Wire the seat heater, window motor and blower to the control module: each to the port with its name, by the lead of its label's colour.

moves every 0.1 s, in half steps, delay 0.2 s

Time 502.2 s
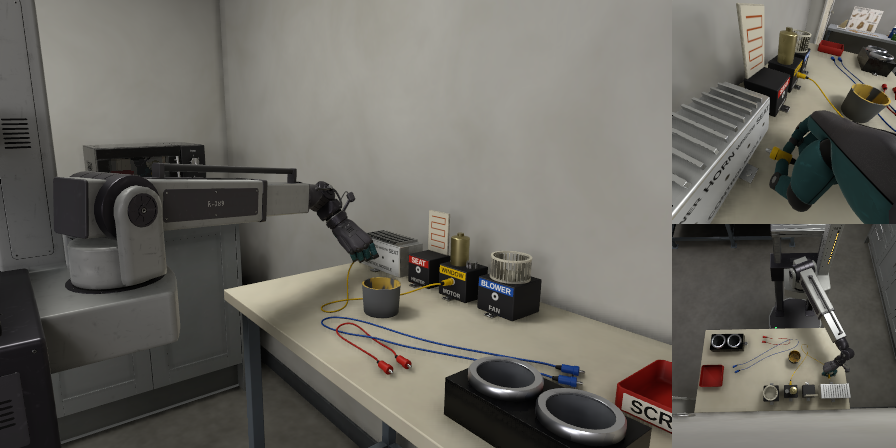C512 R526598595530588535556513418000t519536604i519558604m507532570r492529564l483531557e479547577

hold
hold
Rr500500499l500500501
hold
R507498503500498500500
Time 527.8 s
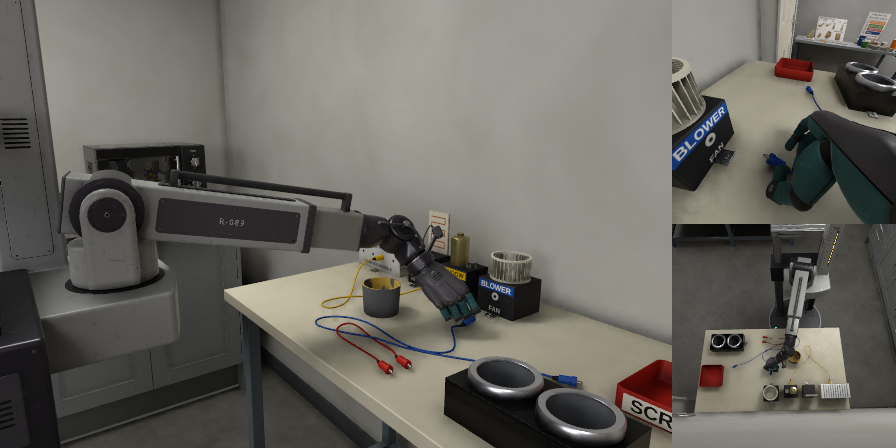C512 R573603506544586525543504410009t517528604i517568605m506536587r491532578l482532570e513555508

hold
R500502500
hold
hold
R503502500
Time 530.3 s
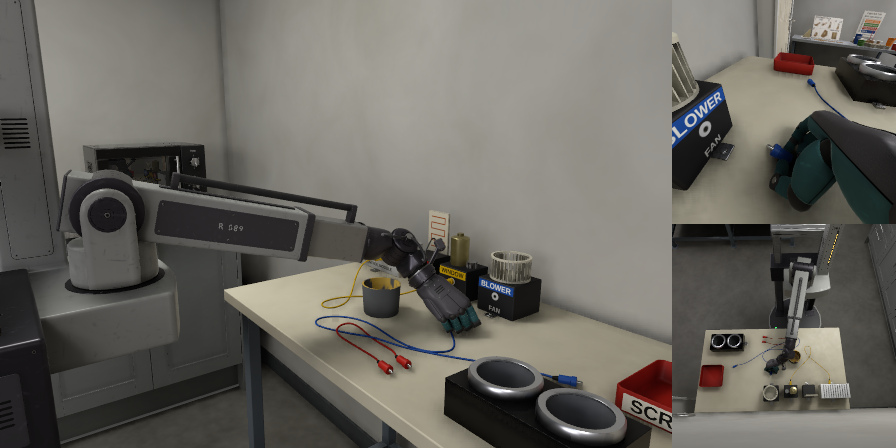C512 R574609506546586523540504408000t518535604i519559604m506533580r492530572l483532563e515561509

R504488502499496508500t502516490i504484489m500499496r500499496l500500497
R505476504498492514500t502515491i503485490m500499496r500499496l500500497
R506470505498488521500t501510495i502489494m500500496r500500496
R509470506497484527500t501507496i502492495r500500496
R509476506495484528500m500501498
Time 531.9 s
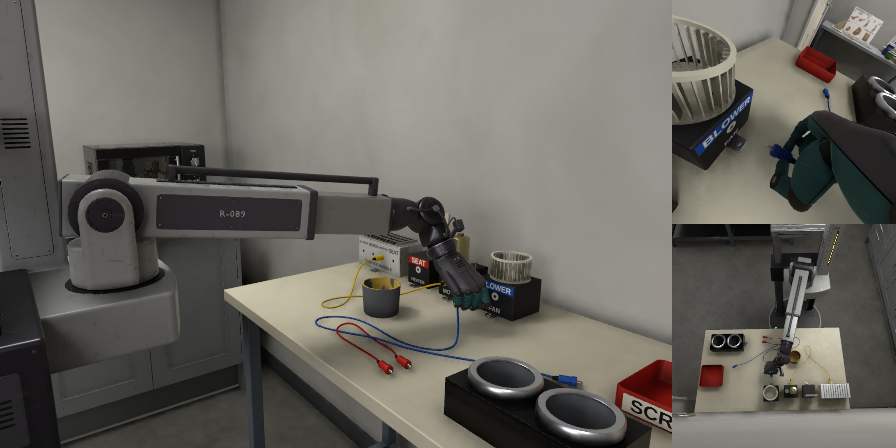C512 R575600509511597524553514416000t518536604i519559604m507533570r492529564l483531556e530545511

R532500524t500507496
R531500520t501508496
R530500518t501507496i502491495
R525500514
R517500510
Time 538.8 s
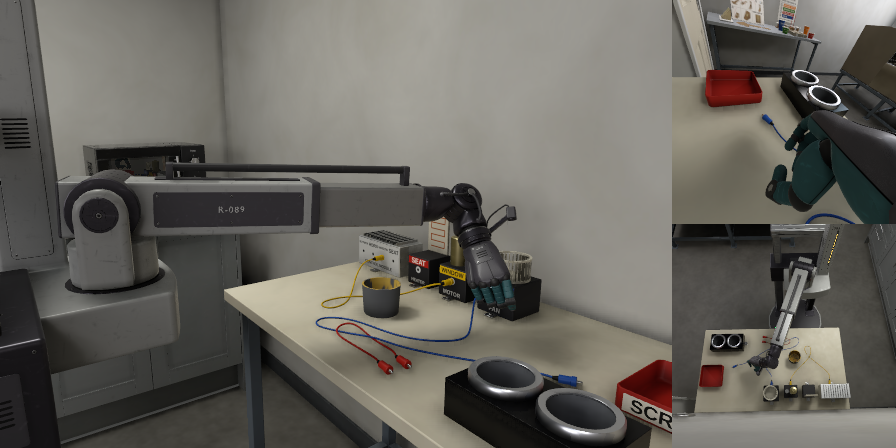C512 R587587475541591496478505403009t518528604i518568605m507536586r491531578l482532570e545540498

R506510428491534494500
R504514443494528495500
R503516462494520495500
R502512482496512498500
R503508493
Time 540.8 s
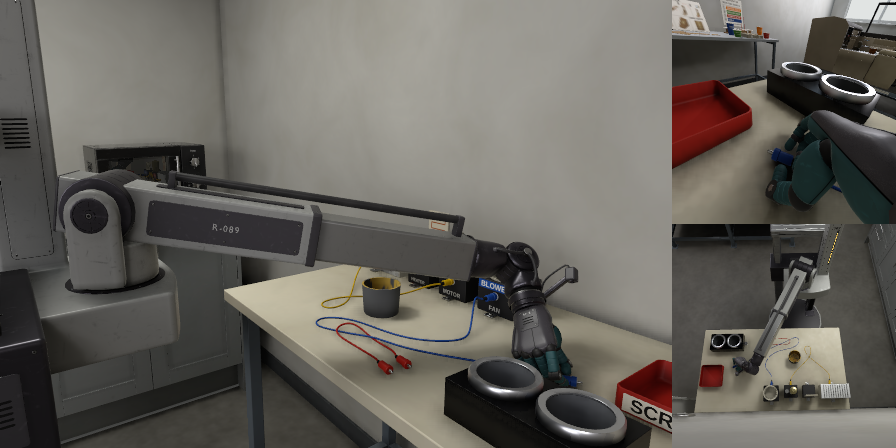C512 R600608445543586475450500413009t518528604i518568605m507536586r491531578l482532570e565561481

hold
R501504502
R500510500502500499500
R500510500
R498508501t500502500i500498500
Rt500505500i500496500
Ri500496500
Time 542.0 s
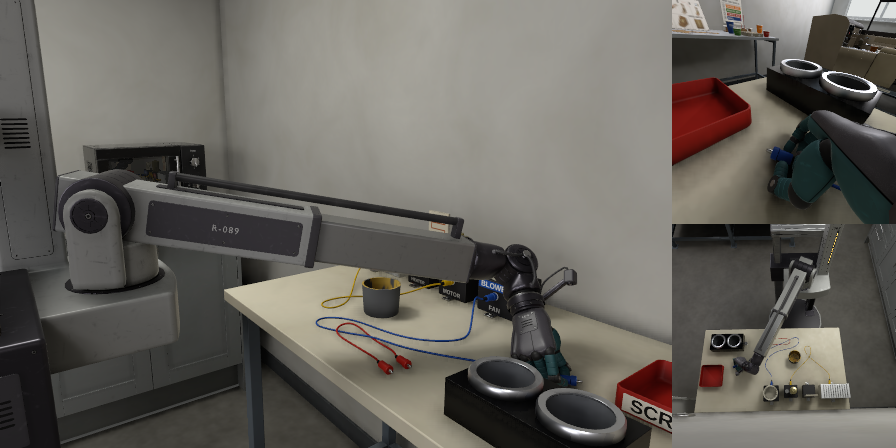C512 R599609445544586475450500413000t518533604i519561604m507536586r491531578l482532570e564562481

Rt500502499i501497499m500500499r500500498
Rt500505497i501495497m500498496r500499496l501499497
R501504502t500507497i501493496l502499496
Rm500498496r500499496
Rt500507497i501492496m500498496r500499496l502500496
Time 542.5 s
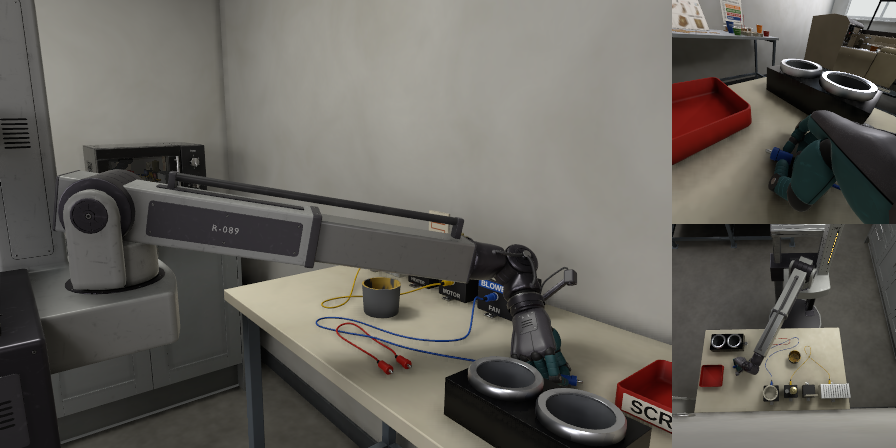C512 R599609445544586475450501413000t518535603i519559604m507535584r491531577l482532568e564562481

Rm500498496r500499496l501499496
Rm500499496r500499496l501499496
R502502499t500508496i502490495m500499496r500499496l500499496
R502490499t501513493i503485491m500499496r500499496
R498474501t501515491i504484489m500499496r500499496l500500498
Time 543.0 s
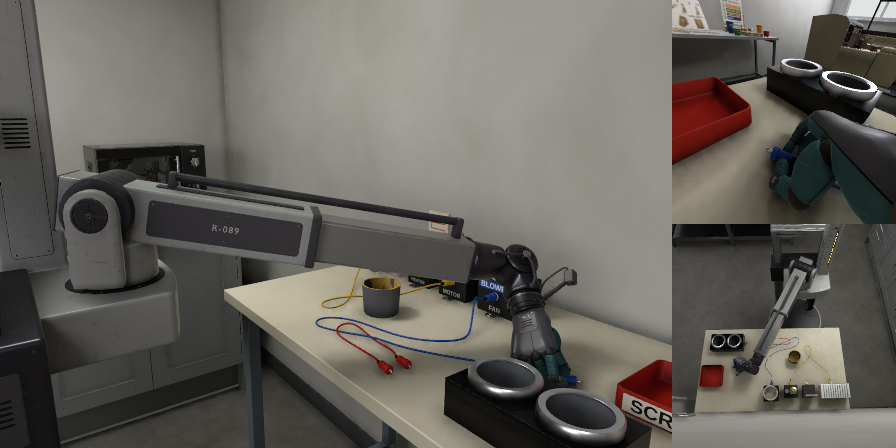C512 R599609445544586475450501413000t518536603i519559604m507532578r492529571l484530561e564562481

R482456510t501514491i503485490m500499496r500499496l501501498
R463446521t500510494i502490494m500500497r500500496l501501498
R436454535503498500500t500507496i502492496m500500497r500500496
R416468544506496501500t500508495i501491495l500500499
R407480548506494501500t500510494i501489493m500501498r500500497
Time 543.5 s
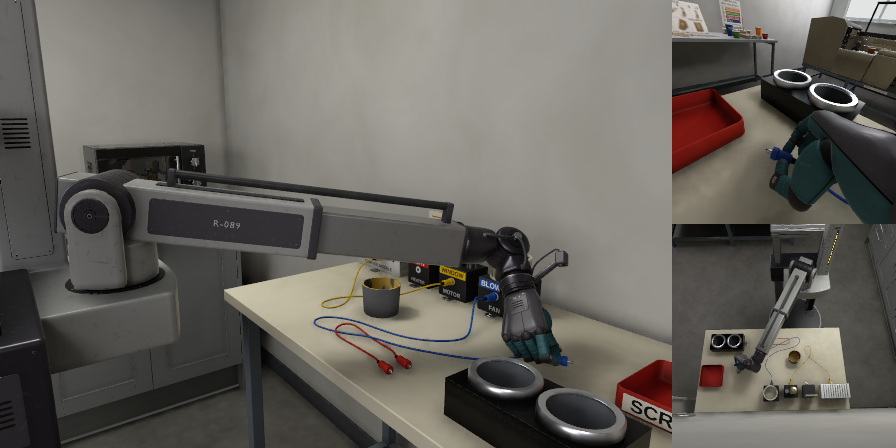C512 R592599449544587476451501413000t518535604i520559604m507531572r492528566l484531557e556553484

R406488551507494503500t501512493i502487492
R405490552505496504500t501513492i503486491m500501499r500501498
R403492553505496504500t502515491i504485490r500501498
R407492555506496501500t502516489i504484488
R410492560504496502500
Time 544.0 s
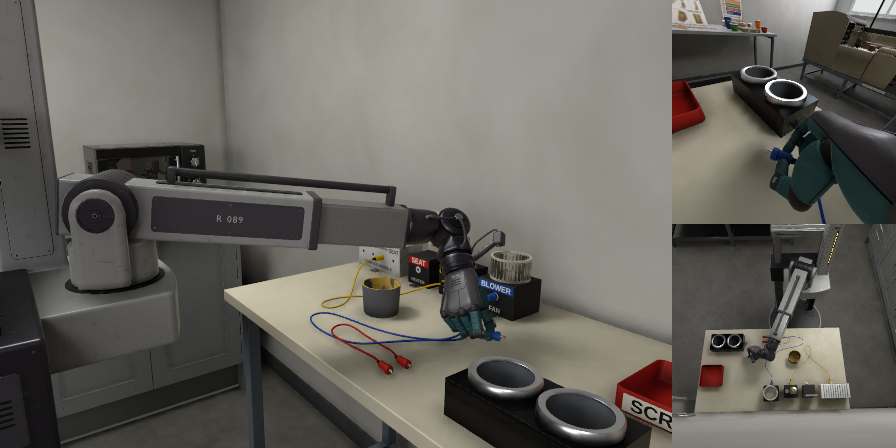C512 R566595463544588483455505411000t518536604i519558604m507532570r492528564l483531556e529547492

R414492565502494503500i504484489
R416492568501492502500
R418492572501492502500
R422492574501492502500
R425492577501492502500
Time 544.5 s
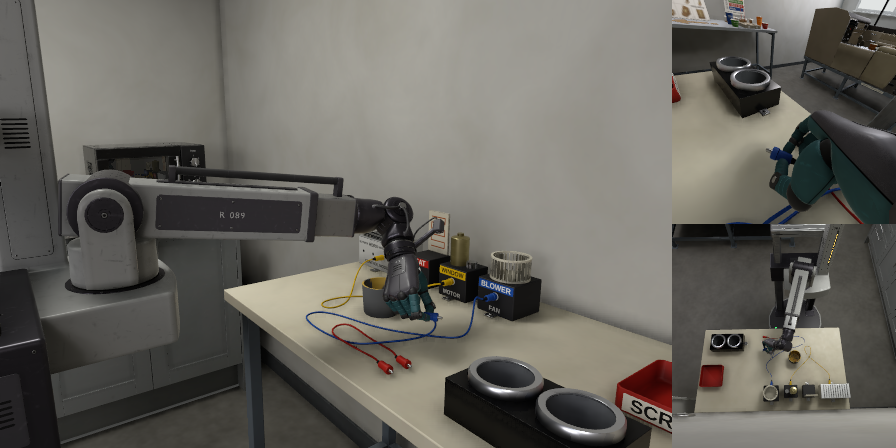C512 R542592480544589487460506408000t518536604i519558604m507532570r492529564l483531556e505544504

R426492579501492502500
R428494582501492502500
R432496584501492502500
R436498586501492502500
R437500588501492502500
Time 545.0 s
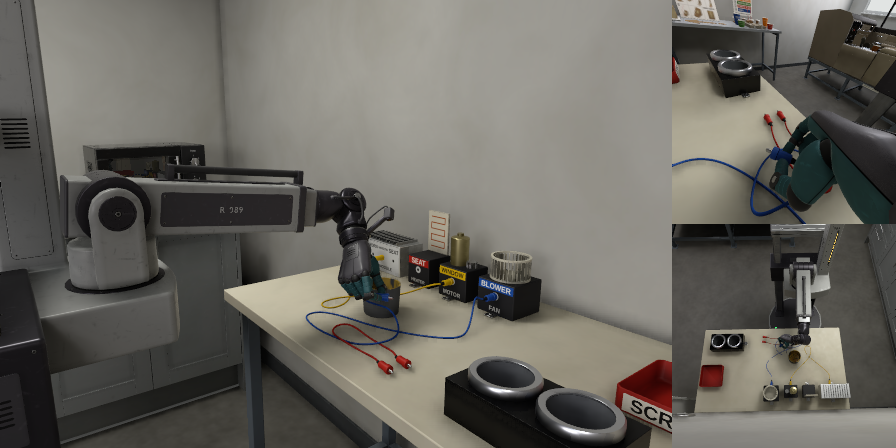C512 R524590499545589490467506406000t518536604i519558604m507532570r492529564l483531556e489543516

R439500591501490502500
R443502593501488502500
R445504597501484502500
R448504597501478502500
R454504598501476502500
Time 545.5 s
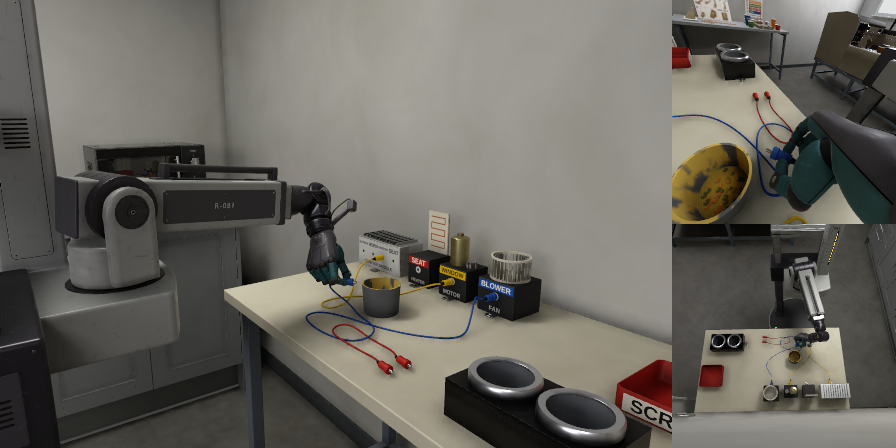C512 R505590526546589495477506403000t518536604i519558604m507532570r492529564l483531556e469542537

R458504600501476502500
R467506603501474502500
R478508605503470500500
R488510608502464499500
R498510609500462500500
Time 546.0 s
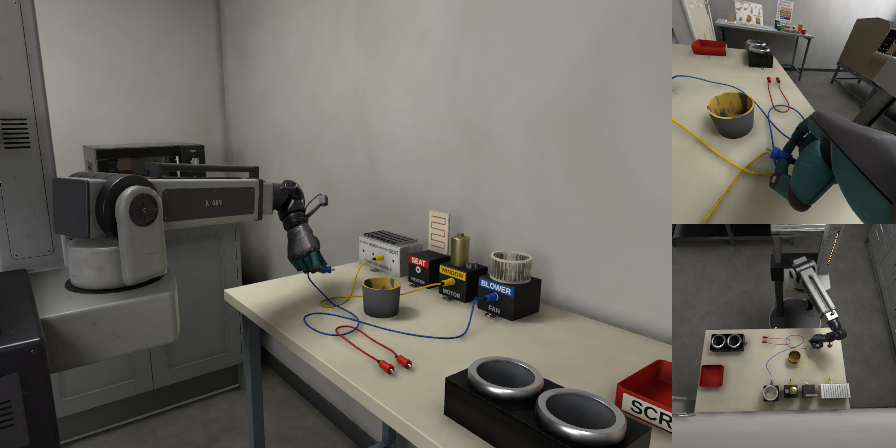C512 R494591553545589506501506400000t518536604i519558604m507532570r492529564l483531556e456543555

R503510610501462502500
R508510609503462500500
R513510606503462500500
R518512602503462500500
R528516600504470502500
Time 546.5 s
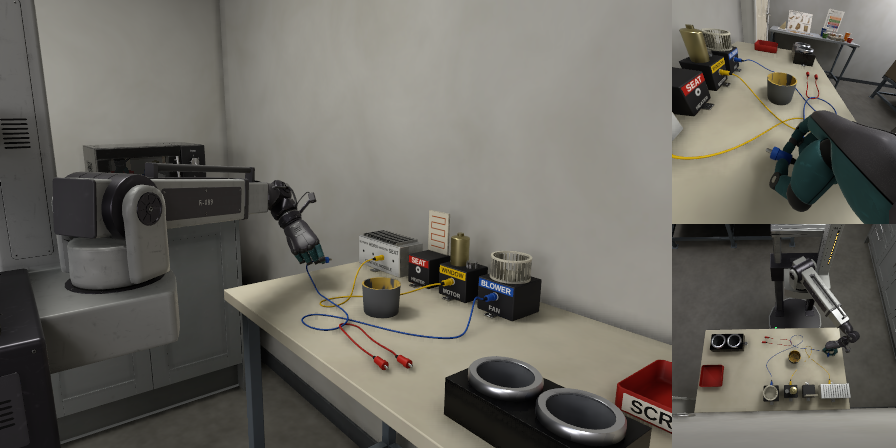C512 R494594581541589521534506406000t518536604i519558604m507532570r492529564l483531556e452546573

R538518600508478504500
R555520596509482506500
R565520586509484506500
R566514566
R559508549
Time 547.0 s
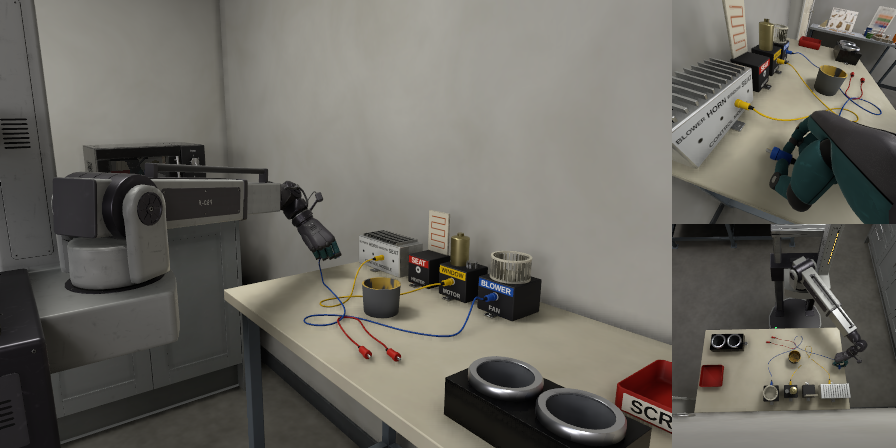C512 R505599607532589532552512415000t518536604i519558604m507532570r492529564l483531556e462549590

R539504529
R522502514t501515490i503486491
Rt501513491i503488492
Rt500508495i502492496m500500499r500500498
R502500499502500499500
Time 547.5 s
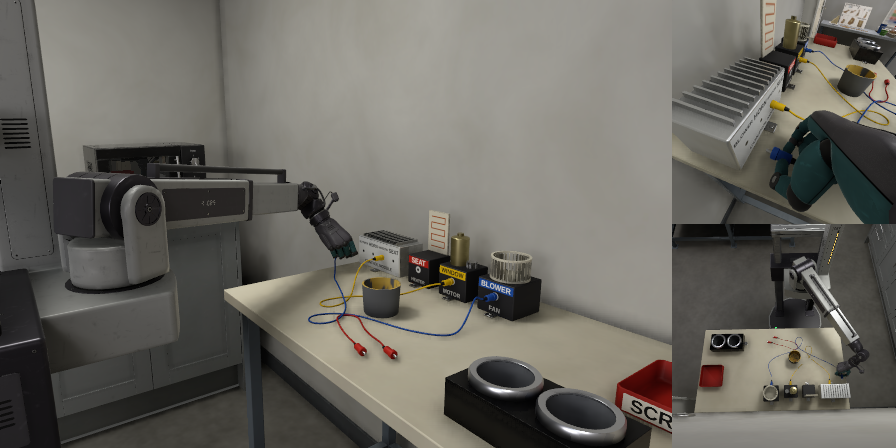C512 R513600614531589534553513416000t518536604i519558604m507532570r492529564l483531556e470550596

hold
hold
hold
hold
hold
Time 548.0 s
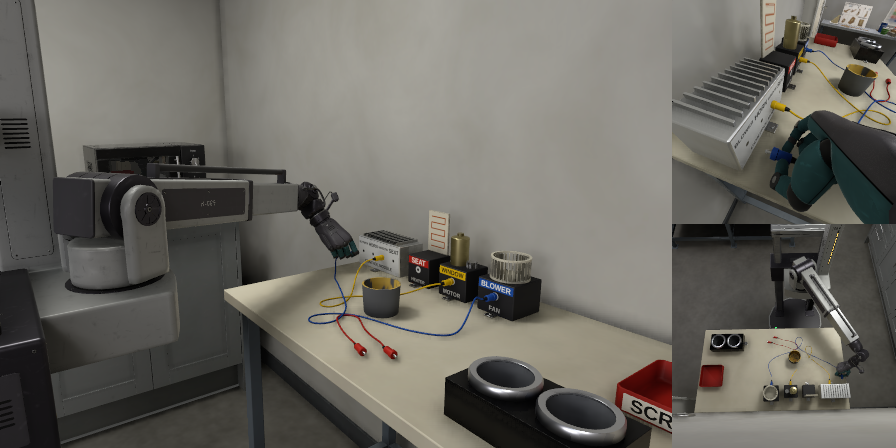C512 R513600614532588534553514416000t518536604i520559605m507532569r492529564l483531556e469550596

hold
R503500498
hold
R502500499
hold
R503498500
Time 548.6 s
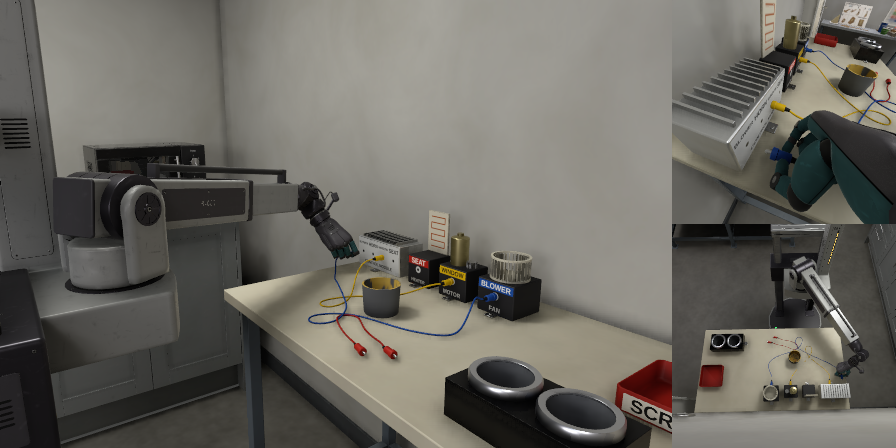C512 R513600614532588534553514416000t518536604i520559605m507532569r492529564l483531556e470550596

R509496506500506500500
R515496511500510500500
R520498515500508500500
R522498514
R520498511
R515498507
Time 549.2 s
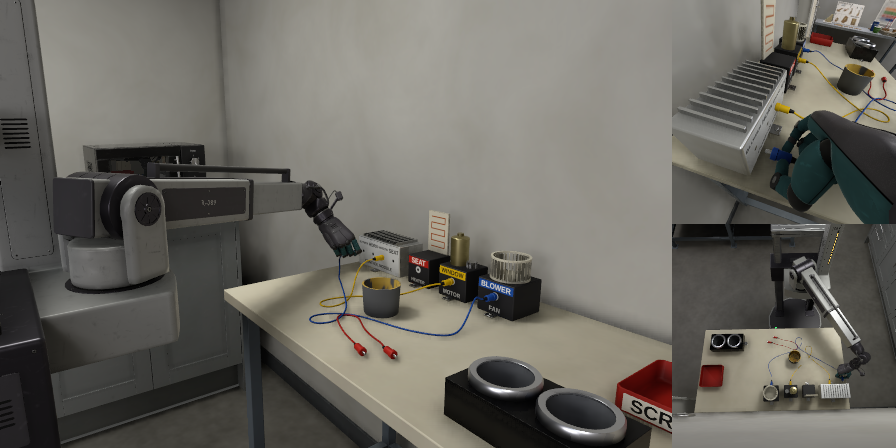C512 R517599617533588533548514414000t518536604i520559605m507532569r492529564l483531556e473549601

R511500505
R509500503
R508500504
R507498503t502509494m500500501
Rt503510493i501489493
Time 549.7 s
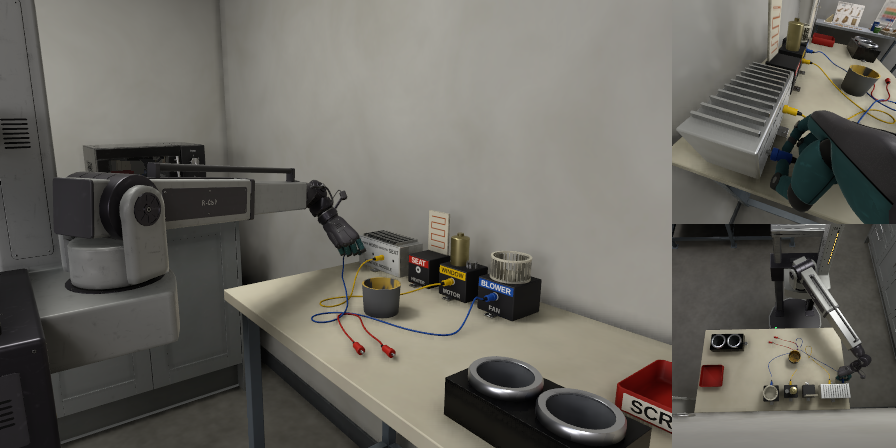C512 R519599619533588533548514414000t517536604i520559605m507532569r492529564l483531556e475550602

R506500501t503512492i501487492
Rt503514491i502486491
Rt503515490i502485490
Rt503517489i502484489
hold
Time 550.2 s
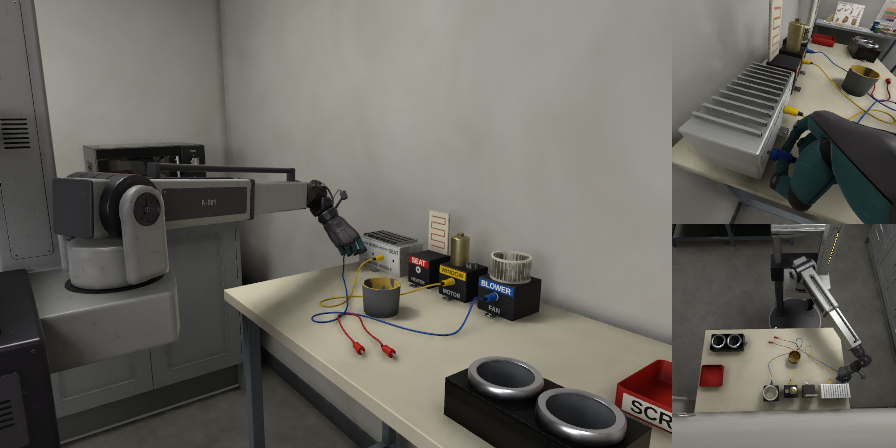C512 R520599619534588533549514414000t518536604i519559604m507532570r492529564l483531556e476550603

hold
R508502501502502499500
R512502504503504498500
R513502505502506499500
R517502507
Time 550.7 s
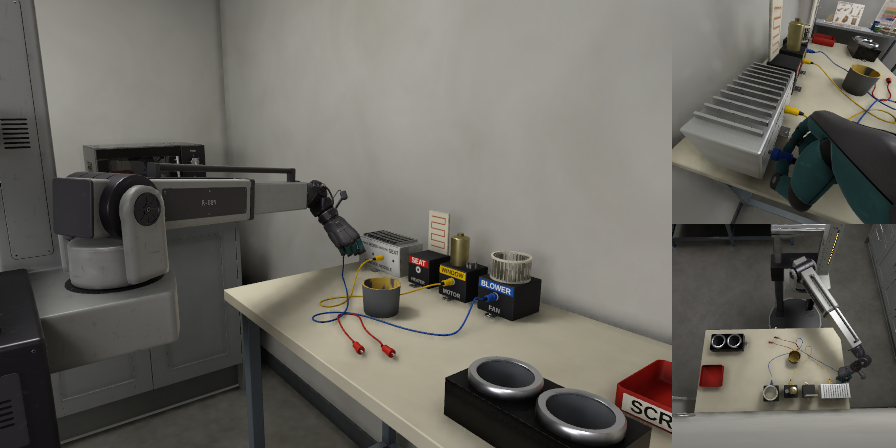C512 R520600619534588533548514413000t518536604i519559604m507532570r492529564l483531556e476550603

R518504509500504500500
R518504509
hold
Rt503516490i504484489
R513504505
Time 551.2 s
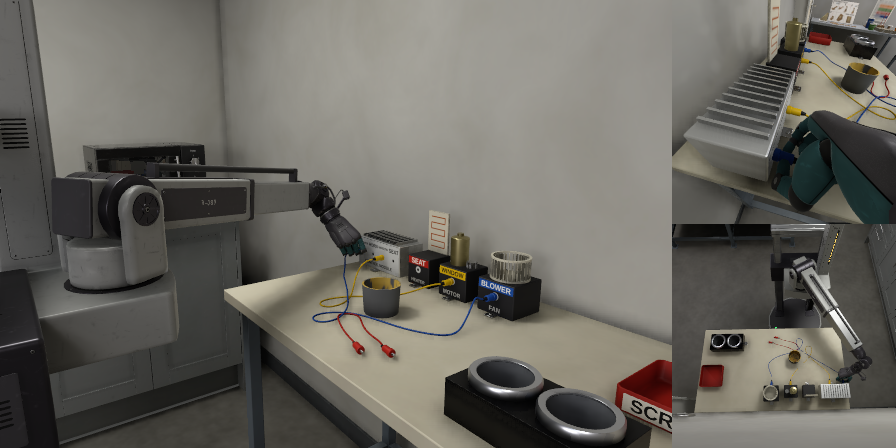C512 R521600620536587532545514412000t516536604i519559604m507532570r492529564l483531556e477550605

hold
hold
R508504504
R503502500500496500500
R500502497500494500500
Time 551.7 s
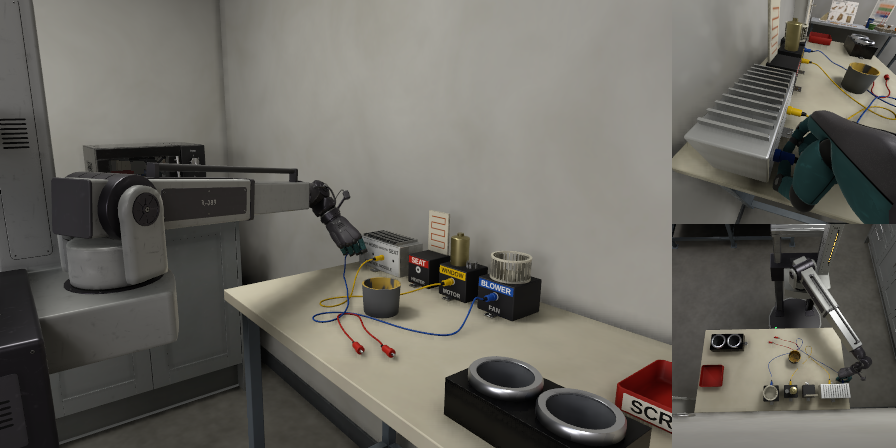C512 R522599620536587533545514412000t515536604i519559603m507532570r492529564l483531556e477550605

R497500495500494500500
R497500495
hold
R498500497
hold
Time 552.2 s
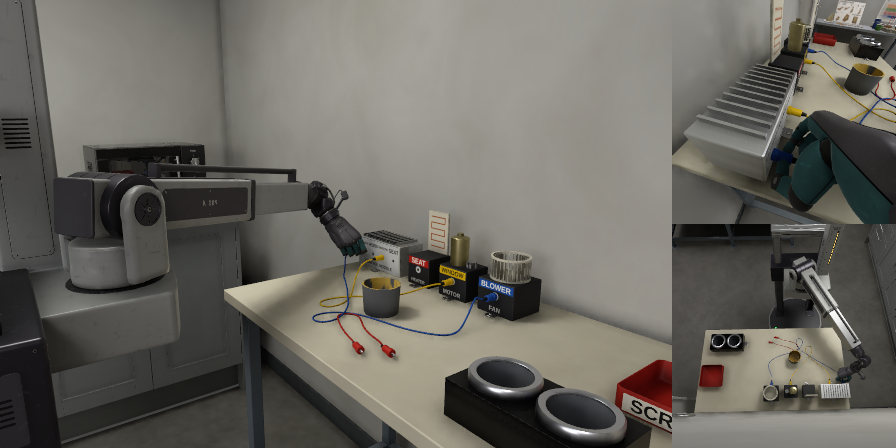C512 R521600620535587534549514414000t517536605i519558603m507532570r492529564l483531556e476550603

hold
E489500
E464501
E430503
E398504
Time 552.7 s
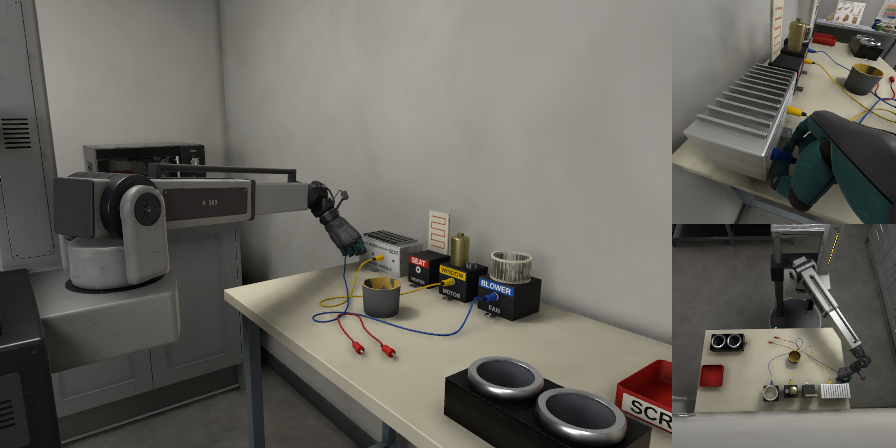C512 R521600620535587534549514414000t517536605i519558603m507532570r492529564l483531556e476550603

E374505
E365505
E371505
E392504
Rt501517488 E425503
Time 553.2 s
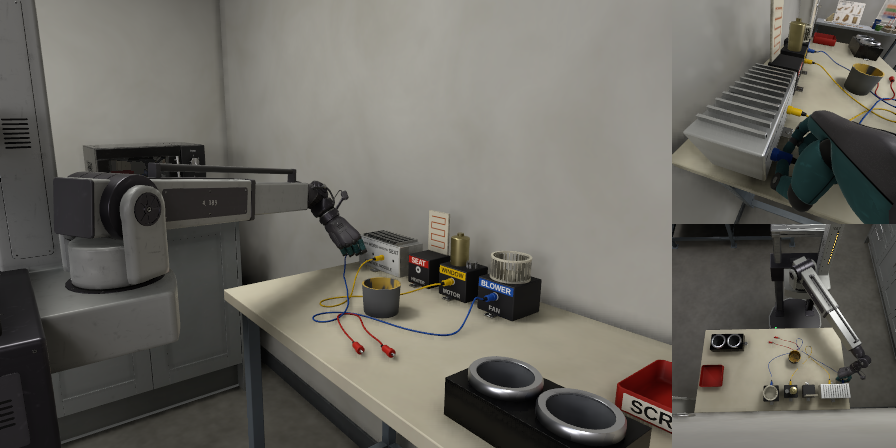C512 R521600620535587534549514414000t517536605i519558603m507532570r492529564l483531556e476550603

hold
hold
hold
hold
hold
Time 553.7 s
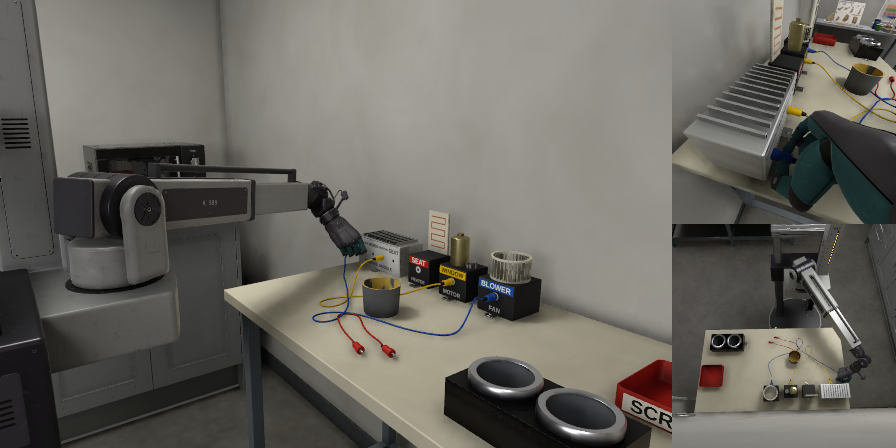C512 R521600620535587534549514414000t517536604i519558603m507532570r492529564l483531556e476550603

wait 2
Rt501509495i502492496r500500499
R500498498t501500500i500499500r500500501
Rt500499500i500501500r499500500
R500496498r500500499
Rt500499499i500500499r500500499
Rt500499499i500500499
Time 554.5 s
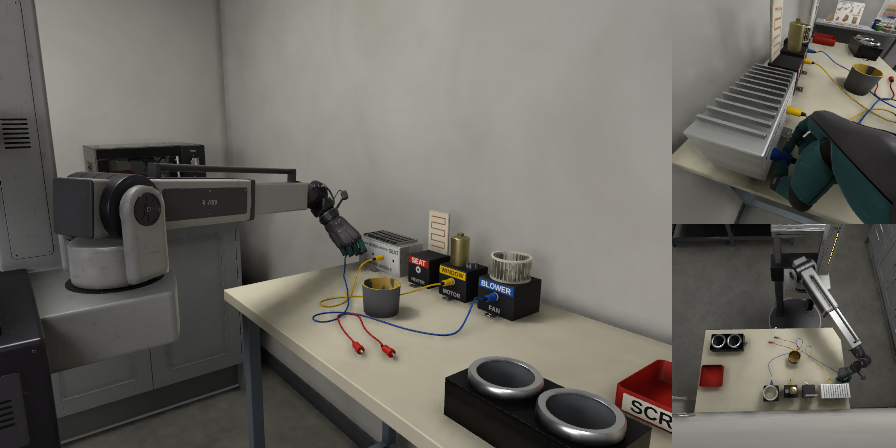C512 R521599620535587534548514414000t517534605i519561604m507532570r492528564l483531556e476550603

Rt500495500i499504500m500500501r500500501l500500501
Rt499491501i498508501m500501508r499501505l500500502
Rt500494501m500502509r499501505l500500508
Rt500498499i499503501m500501506r499503507l500500508
R496482494m499503509r500502508l499501509
R488454488i500499500r500501507
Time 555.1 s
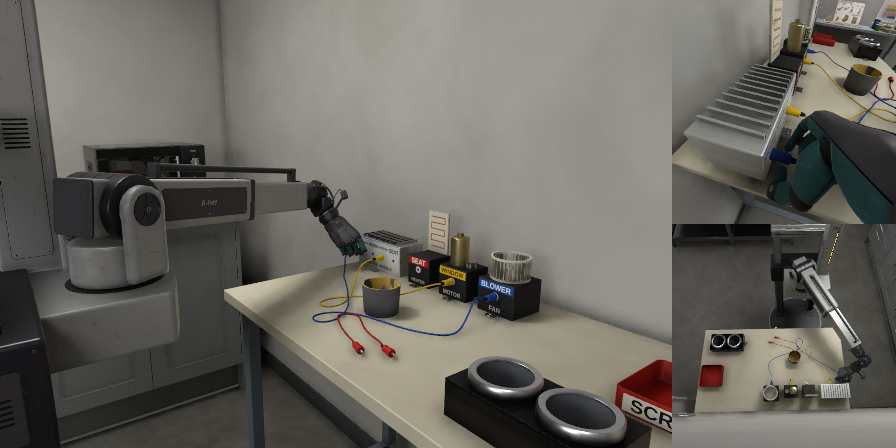C512 R521599620535587534548514414008t517527605i518567605m507533576r492529568l483531559e476550603

R489430476500508500500m499502507l500501505
R493416462498518500500m500501503l500501504
R506430438498524500500m500501502
R519460413498526500500
R527484397498526498500
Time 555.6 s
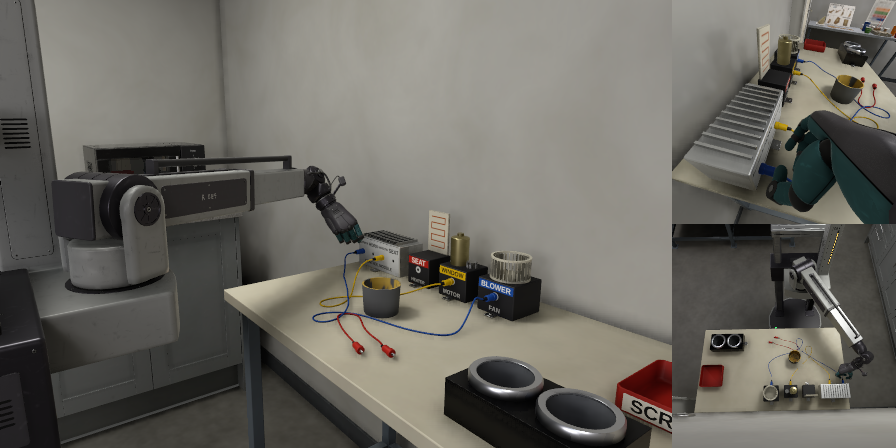C512 R518586615537587531543514411009t517528604i517568605m506536586r492531578l482532569e474538600

R527494393498524498500
R527498391498524500500
R529500391496526500500
R529500391496526500500
R527502393498526500500
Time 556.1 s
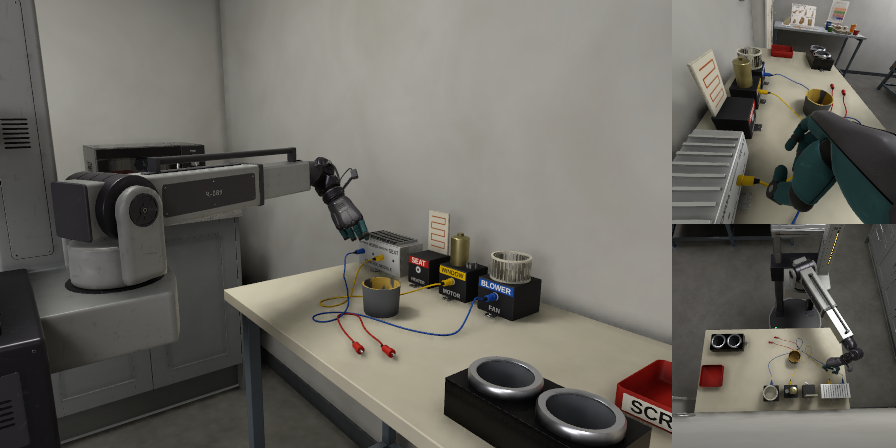C512 R524580588544587521522513403009t517528604i517568605m506536586r492531578l482532570e480534582

R527502393498526500500
R527500393496524500500
R529500391496524500500
R529500391496526500500
R529500393498526500500
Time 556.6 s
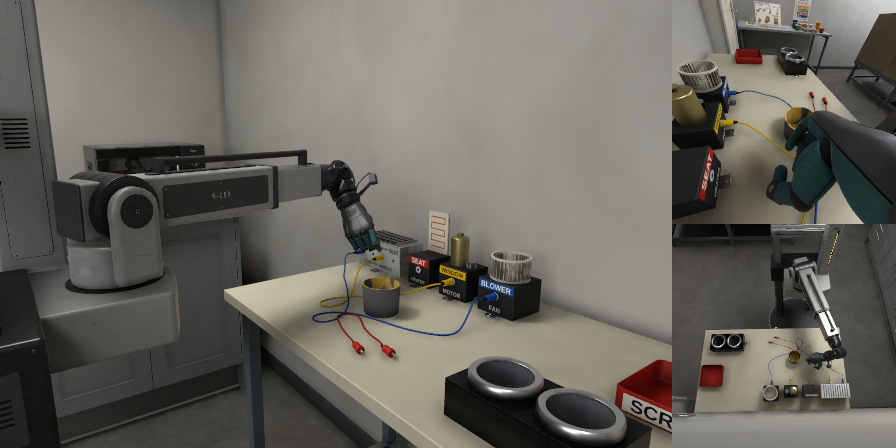C512 R532580556548587508497510401009t517528604i517568605m506536586r492531578l482532570e491534559

R527500393498524500500
R527500395496524500500
R527500395496526500500
R529502393498526500500
R529502393498524500500
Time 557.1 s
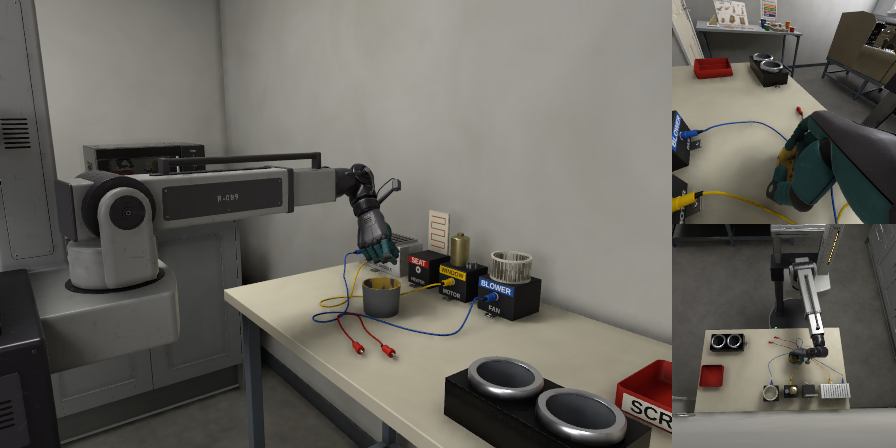C512 R539580526548587495474508404009t517528604i517568605m506536586r492531578l482532570e501534539

R529500391496524500500
R529500393496526500500
R529500393496526500500
R529500393496524500500
R529500393498524502500
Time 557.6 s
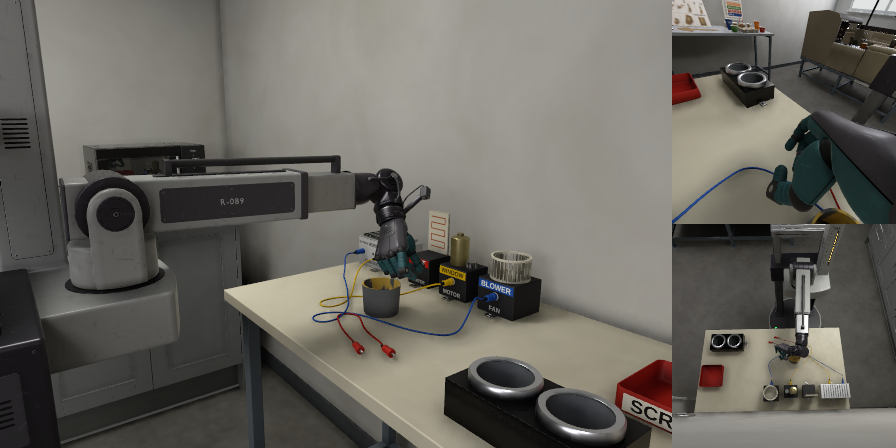C512 R547580497546587482453507412009t517528604i517568605m506536586r492531578l482532570e514535518

R529500395498524502500
R529500393496526500500
R529500393496526500500
R529500393498524502500
R529500393498524502500
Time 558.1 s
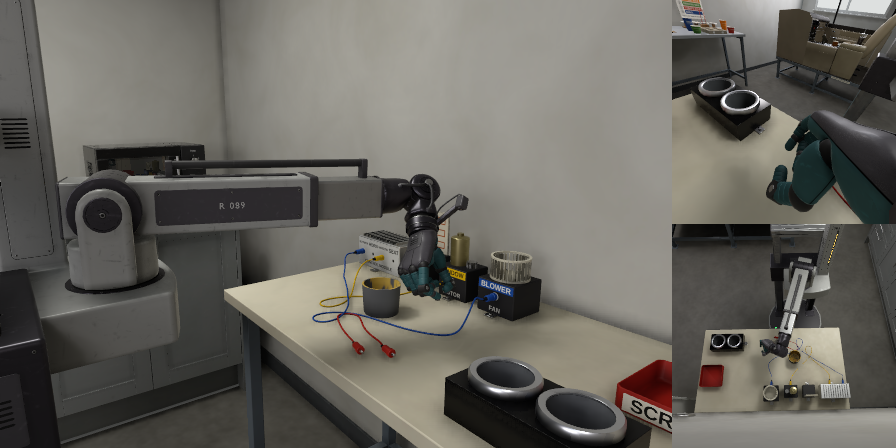C512 R554580467540587471434505425009t517528604i517568605m506536586r492531578l482532570e528535496

R529500393496524500500
R529500395496524500500
R527500411498520502500
R520500433498516502500
R511500460498510500500
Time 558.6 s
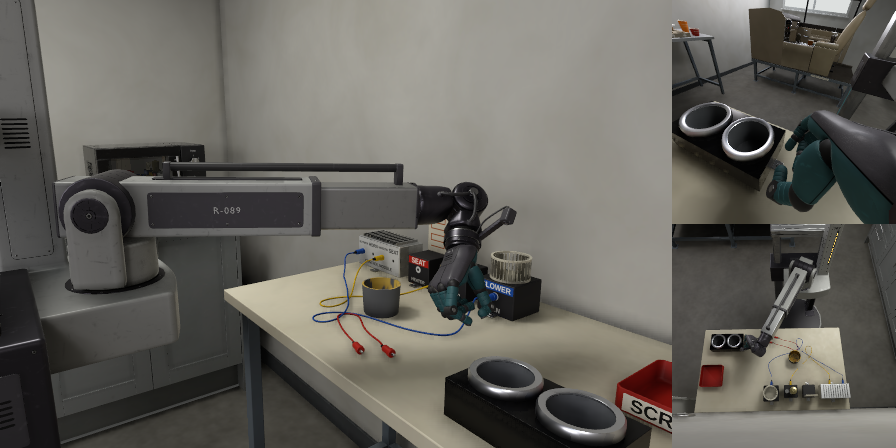C512 R560580441532587463420503440009t517528604i517568605m506536586r492531578l482532570e540536477

hold
hold
hold
hold
hold
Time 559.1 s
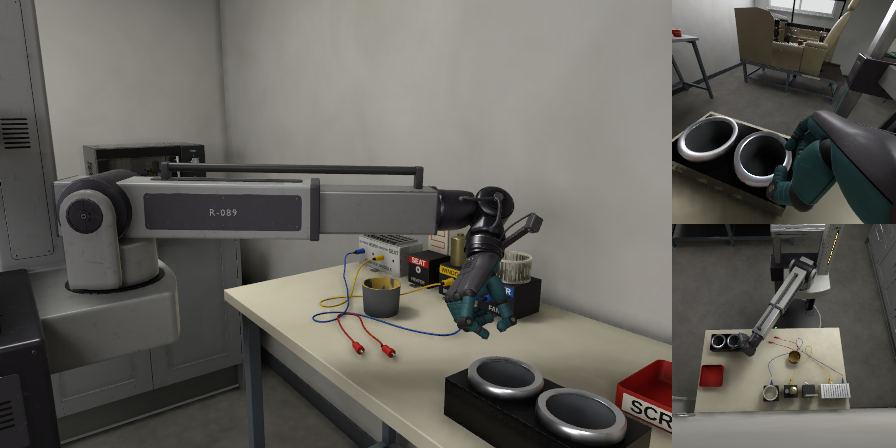C512 R563580431528587460416502446009t517528604i517568605m506536586r492531578l482532570e545536468

R502500504
hold
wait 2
B500501500
B501506500
B502515500
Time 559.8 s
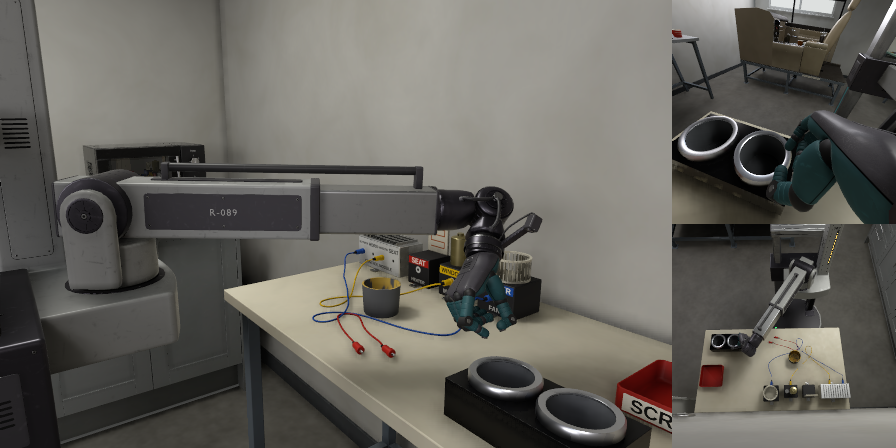C512 R563580432528587460416502446009t517528604i517568605m506536586r492531578l482532570e546536469

B503525500
R498498506 B504534500
B505543500
B505551501
B506557501
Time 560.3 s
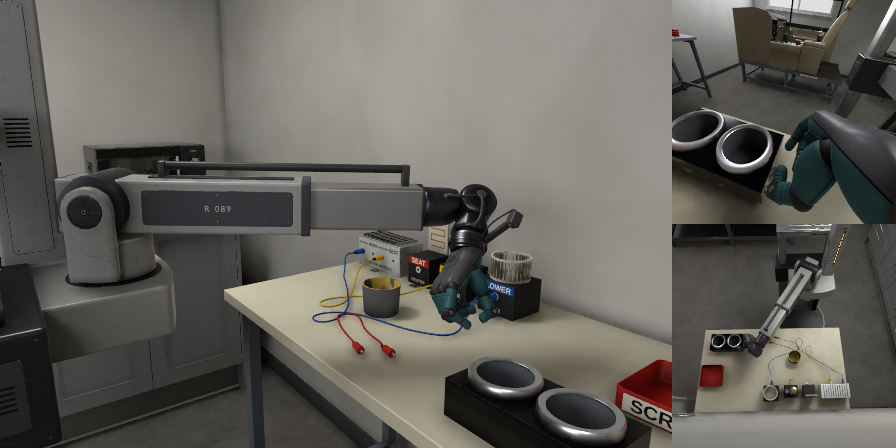C512 R556580444528587460416502446009t517528604i517568605m506536587r492531578l482532570e539536482

B507561500
B507565500
B508569500
B508570501
B508569501
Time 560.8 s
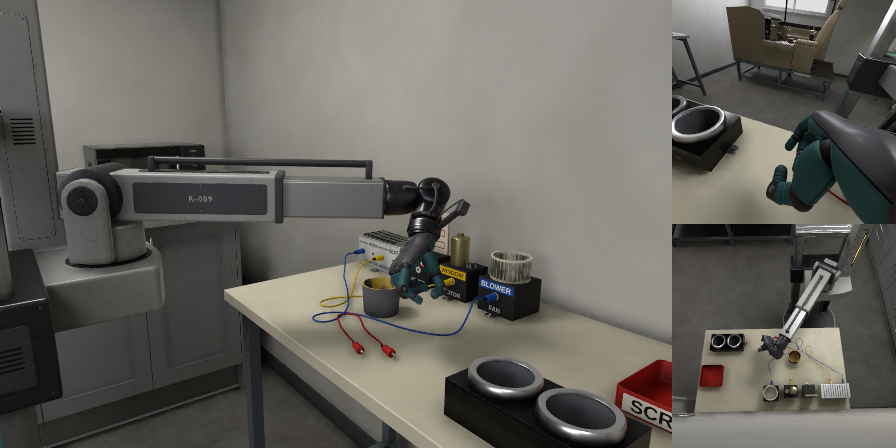C512 R543580471528587460416502446009t517528604i517568605m506536586r492531578l482532570e527536505

B507567500
B507564500
B507560500
B506555500
B505548500
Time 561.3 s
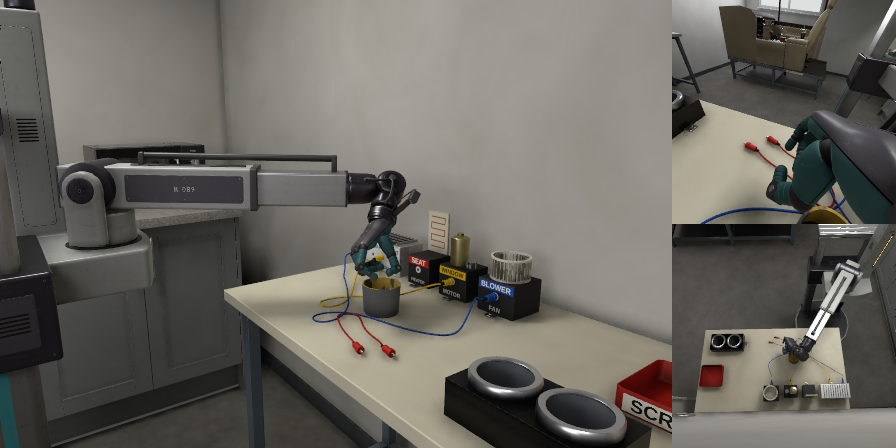C512 R524580507529587460416502446009t517528604i517568605m506536586r492531578l482532570e507536544

B504540501
B504531501
B503522500
B501512500
hold
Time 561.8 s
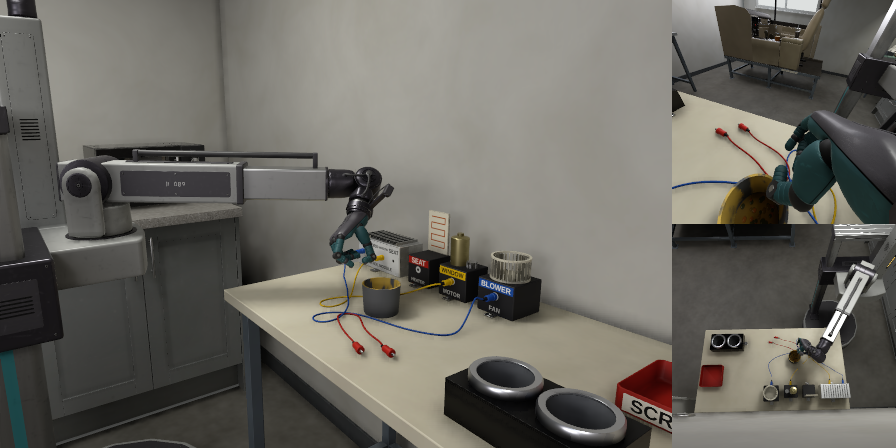C512 R515580525529587460416502446009t517528604i517568605m506536586r492531578l482532570e497536562

hold
hold
hold
hold
R507500478500504500500
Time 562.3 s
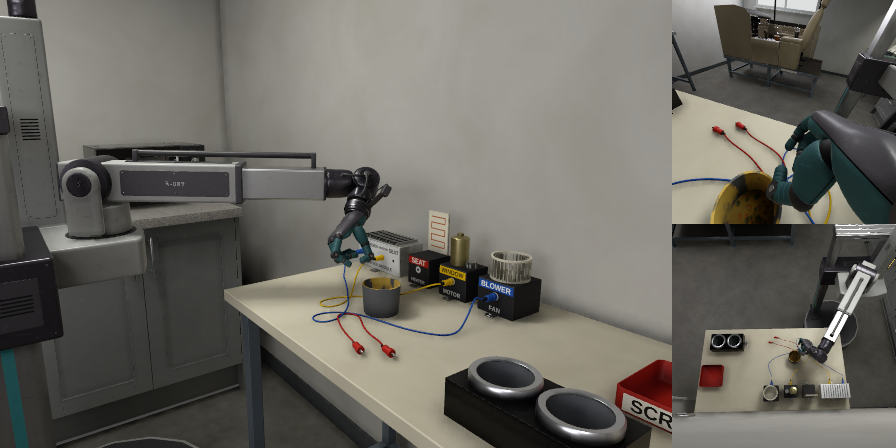C512 R515580525529587460416502446009t517528604i517568605m506536586r492531578l482532570e497536562

R514500452500510500500
R519500431498516502500
R523502419498518502500
R525506413498520500500
R523510413498520500500
